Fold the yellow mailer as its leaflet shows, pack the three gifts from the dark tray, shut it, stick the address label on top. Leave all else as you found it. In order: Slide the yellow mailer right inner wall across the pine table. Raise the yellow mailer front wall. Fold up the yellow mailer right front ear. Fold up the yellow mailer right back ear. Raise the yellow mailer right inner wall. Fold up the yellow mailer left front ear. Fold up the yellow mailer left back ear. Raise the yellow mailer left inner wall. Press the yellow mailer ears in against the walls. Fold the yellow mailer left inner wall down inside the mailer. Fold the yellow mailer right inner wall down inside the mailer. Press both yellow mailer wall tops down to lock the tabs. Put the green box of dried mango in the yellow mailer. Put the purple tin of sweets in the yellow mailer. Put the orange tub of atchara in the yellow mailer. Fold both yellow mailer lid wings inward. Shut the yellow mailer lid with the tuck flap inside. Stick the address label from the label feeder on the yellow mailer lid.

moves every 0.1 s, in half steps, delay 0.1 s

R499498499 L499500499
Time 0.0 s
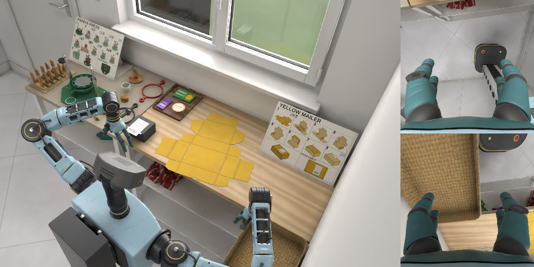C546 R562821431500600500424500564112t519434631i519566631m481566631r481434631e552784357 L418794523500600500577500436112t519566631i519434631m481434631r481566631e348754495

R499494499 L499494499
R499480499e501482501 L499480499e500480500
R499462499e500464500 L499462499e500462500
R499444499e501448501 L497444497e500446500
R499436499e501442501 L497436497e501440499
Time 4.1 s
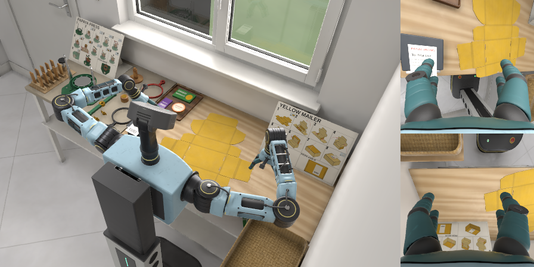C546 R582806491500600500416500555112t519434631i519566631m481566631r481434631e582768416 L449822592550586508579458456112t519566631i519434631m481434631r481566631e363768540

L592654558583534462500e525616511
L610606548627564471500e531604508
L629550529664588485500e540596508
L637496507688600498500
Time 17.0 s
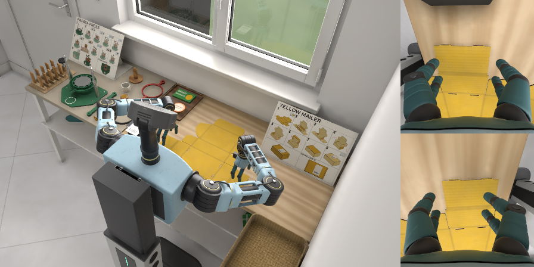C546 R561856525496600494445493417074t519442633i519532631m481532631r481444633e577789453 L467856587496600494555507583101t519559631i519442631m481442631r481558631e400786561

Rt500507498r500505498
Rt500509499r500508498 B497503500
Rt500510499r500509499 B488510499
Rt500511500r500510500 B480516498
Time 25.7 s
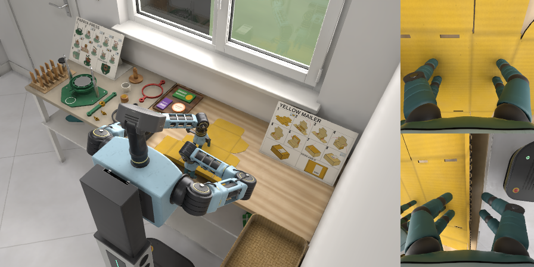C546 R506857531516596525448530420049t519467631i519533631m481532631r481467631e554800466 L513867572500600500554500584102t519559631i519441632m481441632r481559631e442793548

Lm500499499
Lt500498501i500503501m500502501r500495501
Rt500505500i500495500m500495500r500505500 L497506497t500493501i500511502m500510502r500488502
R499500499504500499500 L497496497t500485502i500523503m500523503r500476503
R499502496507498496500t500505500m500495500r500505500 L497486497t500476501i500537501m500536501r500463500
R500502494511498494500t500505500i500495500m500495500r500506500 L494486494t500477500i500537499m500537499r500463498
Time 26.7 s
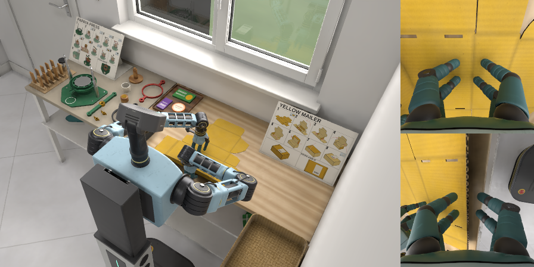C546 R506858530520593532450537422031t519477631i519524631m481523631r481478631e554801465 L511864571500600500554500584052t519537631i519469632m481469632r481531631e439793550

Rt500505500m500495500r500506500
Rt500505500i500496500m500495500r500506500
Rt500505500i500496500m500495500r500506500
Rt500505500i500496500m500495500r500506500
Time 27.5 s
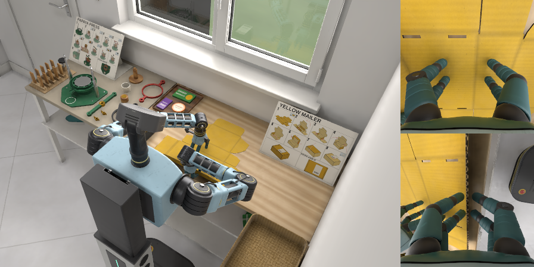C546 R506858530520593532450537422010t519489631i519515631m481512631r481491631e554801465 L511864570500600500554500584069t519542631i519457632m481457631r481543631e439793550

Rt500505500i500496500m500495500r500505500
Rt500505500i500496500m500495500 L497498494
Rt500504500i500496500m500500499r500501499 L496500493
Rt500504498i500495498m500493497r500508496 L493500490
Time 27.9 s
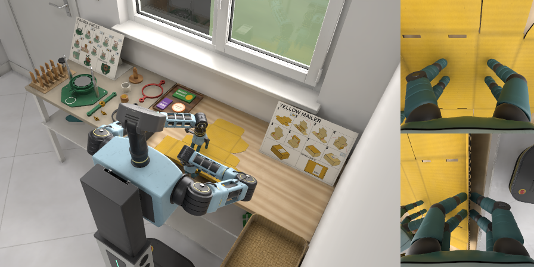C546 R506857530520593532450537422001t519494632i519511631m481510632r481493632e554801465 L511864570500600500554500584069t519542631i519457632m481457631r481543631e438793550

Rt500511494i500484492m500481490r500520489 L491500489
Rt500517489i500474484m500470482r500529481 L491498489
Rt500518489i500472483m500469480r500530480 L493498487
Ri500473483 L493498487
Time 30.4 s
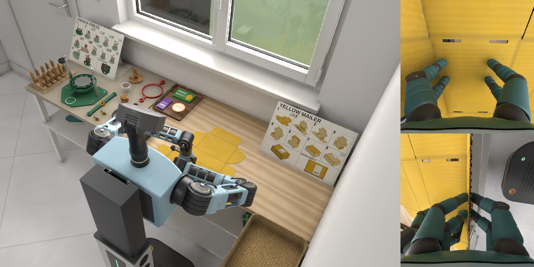C546 R498858513520593531449537422000t519496630i519509630m481509631r481496631e554805461 L494866540500600500555500583070t519542631i519457631m481457631r481543631e420798555

Lt499501500
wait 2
Rt500508496i500485493m500483492r500515492
Rt499500500i500499500m500499500r500499500 Li500501500
Rt500498500i500502500m500502500r500498500
Rt500496500i500504500m500504500r500496500
Rt500488500i500511500m500510500r500487500
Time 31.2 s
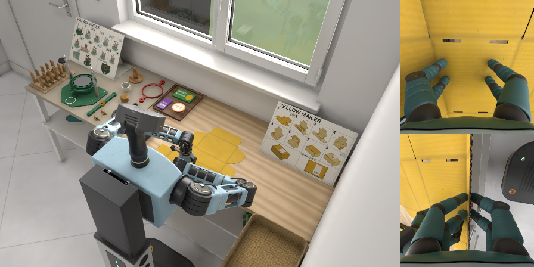C546 R498858513520593531449537422001t518494630i519511631m481511631r481493631e554805461 L494866540500600500555500584070t518543631i519457631m481457631r481543631e420798555

Rt500476500i500525500m500524499r500472499 Lr500501500
Rt500476501i500522501m500521500r500475500
Ri500513500m500515499r500483499
Rm500506500r500493500 Lm500499500
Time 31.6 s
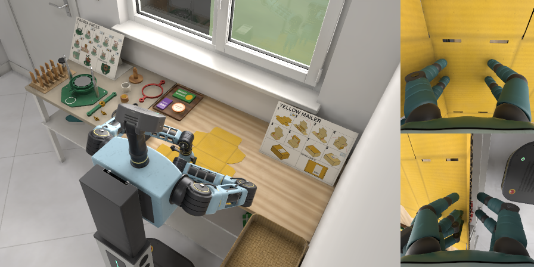C546 R498858513520593531449537422044t518471631i519531631m481530631r481471631e554805461 L494866540500600500555500584070t518543631i519457631m481457631r481543631e420798555

Rr500498500
R506478489499502501500e508486500
R513440470500504503500e528458500
R524420459497510508500e544448484 Lt500501500
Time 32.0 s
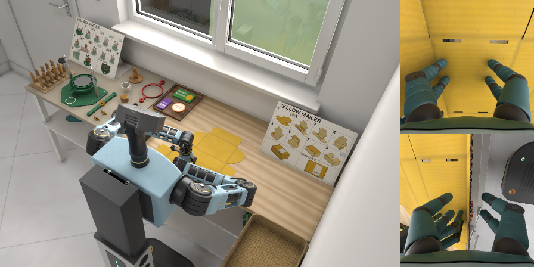C546 R498856512520593531449537422049t518467631i519533631m481533631r481467631e556803461 L494866540500600500555500584070t518543631i519457631m481457631r481543631e420798555

R534430457496518518500e549456459
R541454467493528527500
R542478477493532533500 Lm500499501
R542490483492534534500
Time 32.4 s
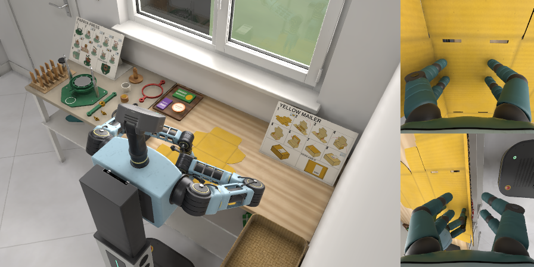C546 R503845506513595527437529428049t518467631i519533631m481533631r481467631e564797452 L494866540500600500555500583070t518543631i519457631m481457631r481543631e420798555

R541496484493534535500e528494415
R541496484493534535500e524492414
R541498484493534535500
R541498484492534534500
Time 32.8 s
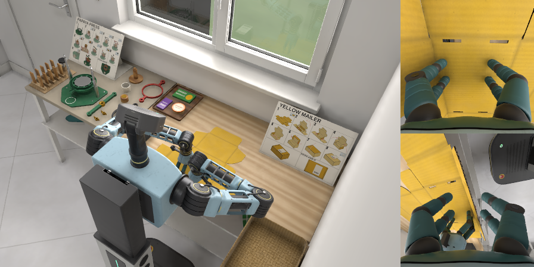C546 R509845503500597523422514439049t518467631i519533631m481533631r481467631e567796442 L494866540500600500555500583070t519543631i519457631m481457631r481543631e420798555

R541498484492534534500
R541498484493532535500
R541498484493532535500
R541498484494534534500
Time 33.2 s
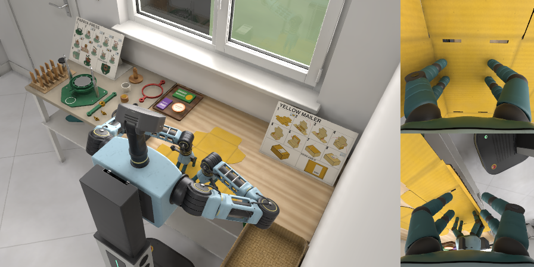C546 R515844501485597520411495455049t518467631i519533631m481533631r481467631e570792429 L494866540500600500555500583070t519543631i519457631m481457631r481543631e420798555

R541500484494534534500
R540500486494534534500 Lr500501501
R538502484493534535500 Lm500498501
R534506486492534534500
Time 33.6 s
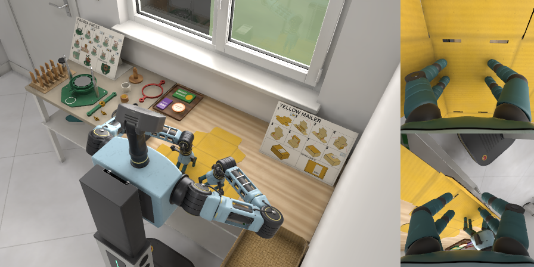C546 R523844498468592521407473476049t518467631i519533631m481533631r481467631e570786415 L494866540500600500555500583070t519543631i519457631m481457631r481543631e420798555

R530512490492534534500
R523520491492532534500 Lm500498500
R518526493493532535500
R516530493493534535500
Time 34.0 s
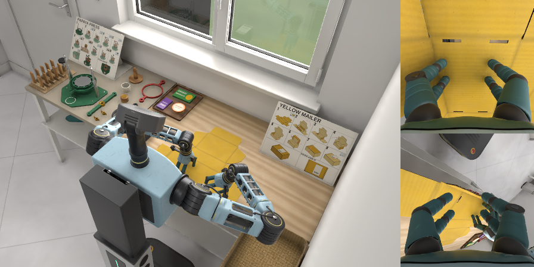C546 R527846496456586524410456493049t518467631i519533631m481533631r481467631e570784410 L494866540500600500555500583070t519543631i519457631m481457631r481543631e420798555

R514530494494534534500
R513530496494534534500
R513532496493534533500
R511532494492534534500 Lt500500501
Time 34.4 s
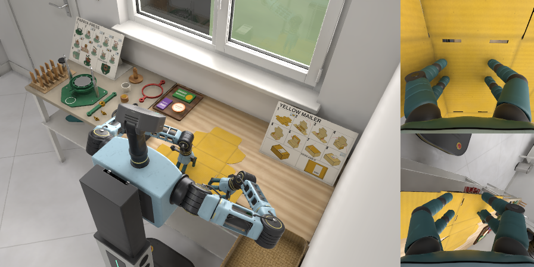C546 R529851495443576532424437514049t518467631i519533631m481533631r481467631e568784406 L494866540500600500555500583071t518544631i519457631m481457631r481543631e420798555

R511532494492534534500
R497528503493530533500 Lt500499500r500502500
R475524520494526528500
R462516535497520520500
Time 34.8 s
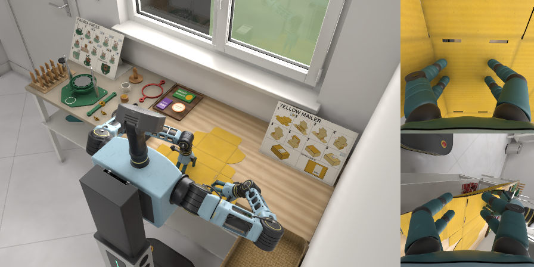C546 R530856495436566540441425530049t518467631i519533631m481533631r481467631e568786405 L494866540500600500555500583071t519544631i519457631m481457631r481543631e420798555

R469504540
R487492538
R503484537
R511482537
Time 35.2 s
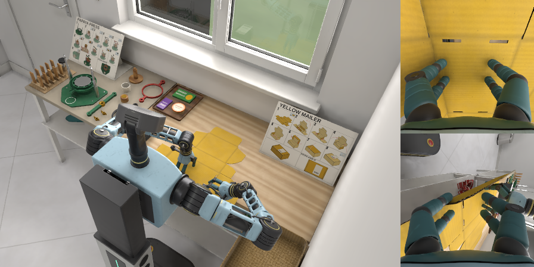C546 R526857501435562544448421534049t518467631i519533631m481533631r481467631e568790409 L494866540500600500555500583071t519543631i519457631m481457631r481543631e420798555

R511482540
R509482540500500500500 Li500502501
R502484541t500501500
R496484541 Lt500499500
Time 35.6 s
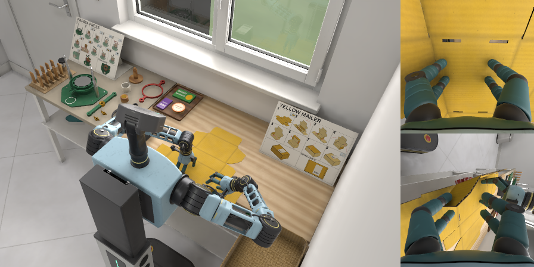C546 R528854507435562544449421534050t519466631i519533631m481533631r481467631e568791412 L494866540500600500555500583071t519543631i519457631m481457631r481543631e420798555

R490486541
R485488541t500502500 Lt500498500r500503500
R479490538
R473492535
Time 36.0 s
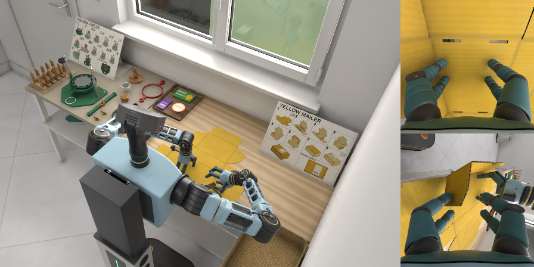C546 R526852514434562543449421534050t519466631i519533631m481533631r481467631e568795419 L494866540500600500555500583070t519543631i519457631m481457631r481543631e420797555

R469494531
R465498527
R460500523t500502499
R459502519 Li500502500
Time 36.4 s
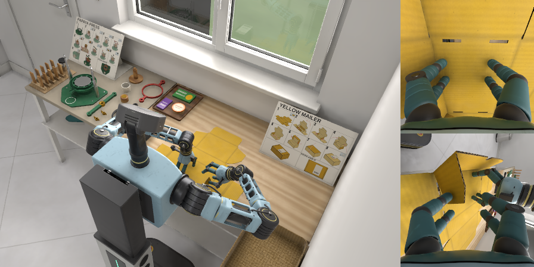C546 R521851519435562543449421534050t519467631i519533631m481533631r481467631e568797423 L494866540500600500555500583070t519543631i519457631m481457631r481543631e420797555

R458504514
R463506509
hold
hold
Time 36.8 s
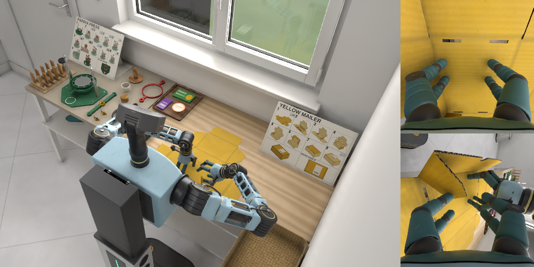C546 R515852522435562544448421534048t519468630i519533631m481533631r481467631e567798426 L494866540500600500555500583070t519543631i519457631m481457631r481543631e420798555

R497500500t500500501 Lm500499500
Lr500503501
Lt501499501
Rt500499500
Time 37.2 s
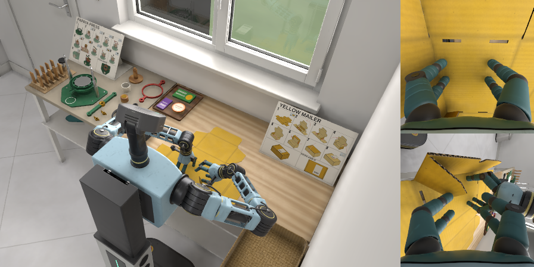C546 R514852522435562544448421534048t519468631i519533631m481533631r481467631e567798426 L494866540500600500555500583070t519543631i519457631m481457631r481543631e420798555

Lm500499501
hold
Lt500499500r500503500
hold
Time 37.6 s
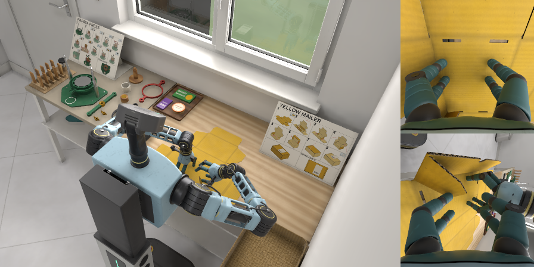C546 R514852522435562544449421534049t519467631i519533631m481533631r481467631e567798426 L494866540500600500555499583069t519543632i519457631m481457631r481543632e420797555

R499502501
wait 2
R497500500
Lr500502499
Lm500499500
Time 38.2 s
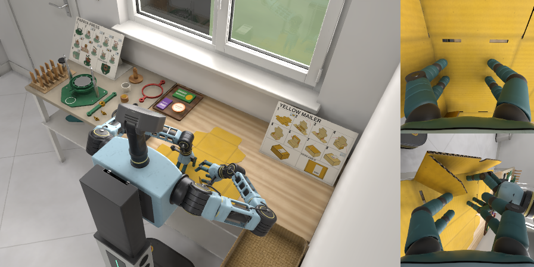C546 R514852522435562544448421534049t519467631i519533631m481533631r481467631e567799426 L494866540500600500555500583069t519543631i519457631m481457631r481543631e420797555

Lt499499499
R506498497t500506500i500494500m500494500r500506500 Lm500499500r500499500
R534492477t500512500i500488500m500488500r500512500
R568486457499502501500t500512500i500488500m500488500r500512500 Lr500498500
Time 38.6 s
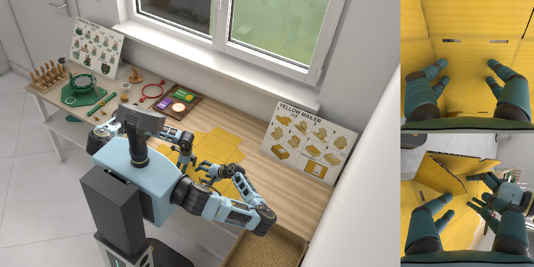C546 R515852522435562544449421534045t519469631i519531631m481531631r481469631e567798425 L494866540500600500555500583069t518543630i519457631m481457631r481545631e420798555

R597478450499506507500t500512500i500488500m500488500r500512500 Lt500500501i500501501
R609472461496512513500t500512500i500488500m500487500r500512500 Lr500497501
R606470484494520520500t500504499i500495499m500494499r500506499
R598468507492526525500t500511495i500483493m500482493r500518493 Lr500497501
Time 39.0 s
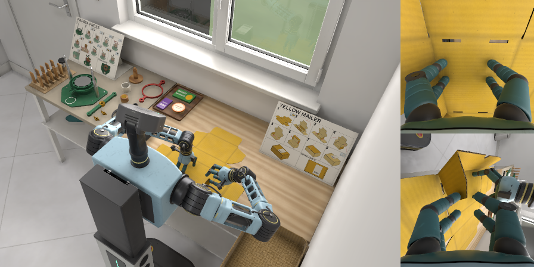C546 R530848515434560546453420537016t519485631i519516631m481517631r481483631e569792416 L494866540500600500555500583069t518543631i519457631m481457631r481544631e420797555

R588470522490530530500t500503499i500496499m500495499r500504499
R582470531490530533500t500511497i500485494m500484494r500516494 Li500501500
R579470534490532533500t500498503i500504503m500504503r500496503 L497514497r500497500
R579472534490532533500t500503499i500494498m500493498r500507498 Lt501501500
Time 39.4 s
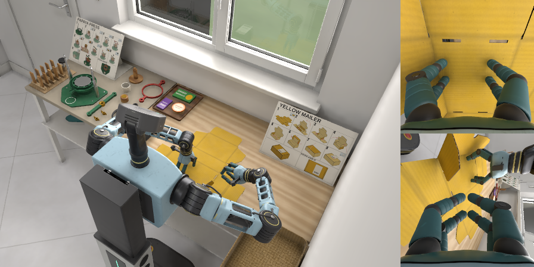C546 R545843518433551554474416548000t519492629i519506627m481506628r481493628e569792417 L494866540500600500555500583069t518542631i519457631m481457631r481544631e420797555

R575480538490532530500t500495502i500507503m500505502r500494502 Lr500496500
R569494544490532530500t500497501i500505502m500504502r500496502 L497514497501500499500
R560516554490532530500 L496512496508500494500
R551538562489532531500t500499501i500503502 L496510496517498489500m500500501
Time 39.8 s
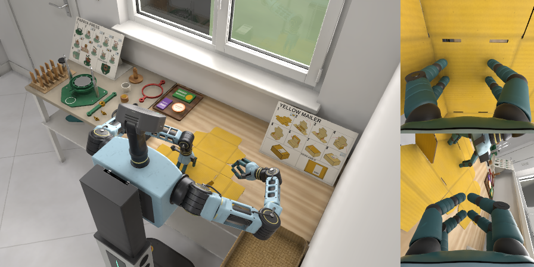C546 R558840525435542563499417555006t519489630i519510630m481510630r481490630e568795422 L494866539500600500556500583069t519543631i519457631m481457631r481543631e420797555

R541558572489534531500i500501501 L494508494523498483500
R537572579489534531500m500501500 L494508494527498482500i500500501
R534582582490534530500 L493508493527500482500
R531582579490532527500 L494508494527500482500t500501500
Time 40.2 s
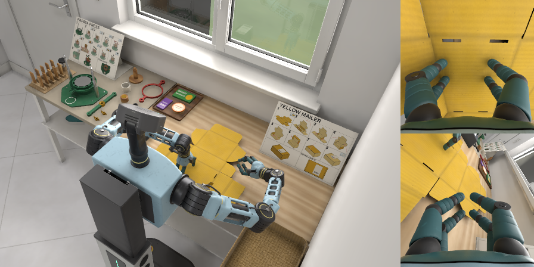C546 R566849536439534572525423558008t519488631i519512631m481511631r481488631e564804436 L493865539508599512555485582069t519543631i519457631m481457631r481541631e417797556

R519560558492524520500 L494508494527500482500
R507532533 L494508494527498482500t499500500m500499500r500500501
R501512513 L494508494528498480500
R497504506 L496510496528500480500i500499500
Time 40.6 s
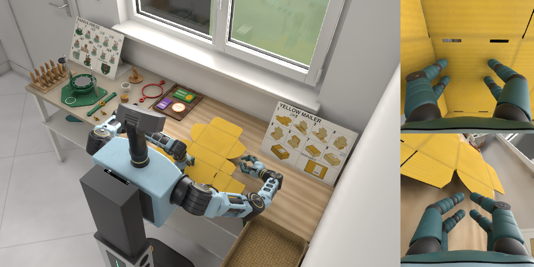C546 R569858545445531577541429557008t519488631i519512631m481512631r481488631e559807447 L493865538518595526552468579069t519544631i519458631m481457631r481541631e415798555

R479502516499496499500 L496510496528500480500r500501500
R456500530499490499500 L497510497525500483500i500498500
R439500541500486500500 L499510499518500487500
R432500548501484499500 Lm500498500
